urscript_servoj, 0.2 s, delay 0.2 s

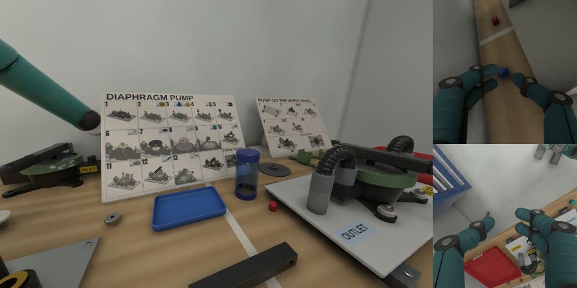R joints 143 93 -115 97 -63 98 97, 404 -399 322, 1 -1 -100, -33 95 -1, 27, tips 0 -23 146, 12 22 147, -12 22 147. L joints 80 85 -121 61 27 47 127, 542 537 44, 65 -48 -59, -74 -55 -39, 18, tips 0 18 145, 12 -17 147, -12 -17 147. Torso joints 476. Base. Head 30 15. Camera 189 47 228, 84 48 -26, 50 -87 0
servoj([2.4871, 1.6315, -2.0144, 1.6960, -1.1023, 1.7110, 1.6961]) # right
rq_move(200) # right
set_thumb([0.000, -0.023, 0.146]) # right
set_index([0.012, 0.022, 0.147]) # right
set_middle([-0.012, 0.022, 0.147]) # right
servoj([1.4011, 1.4859, -2.1035, 1.0720, 0.4681, 0.8274, 2.2200]) # left
rq_move(218) # left
set_thumb([0.000, 0.018, 0.145]) # left
set_index([0.012, -0.017, 0.147]) # left
set_middle([-0.012, -0.017, 0.147]) # left
set_torso([0.476])
set_base([0.000, 0.000, 0.0000])
set_head([0.5231, 0.2634])

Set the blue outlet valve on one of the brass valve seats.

rq_move(199) # right
set_thumb([0.000, -0.022, 0.146]) # right
servoj([1.3901, 1.4556, -2.0960, 1.0406, 0.4765, 0.8284, 2.2255]) # left
set_base([0.000, 0.000, -0.0003])
set_head([0.5207, 0.2621])
